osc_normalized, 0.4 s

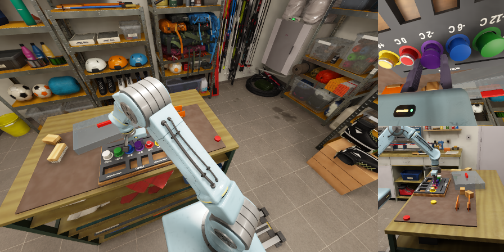R 543 274 77, 1 0 -100, 0 100 0, 36. Base. Camera 16 157 672, 66 -24 -71, -35 -94 0

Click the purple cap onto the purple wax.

[0.000, -0.001, -0.054, 0.000, 0.000, 0.000, 0.21, 0.000, 0.000, 0.000]
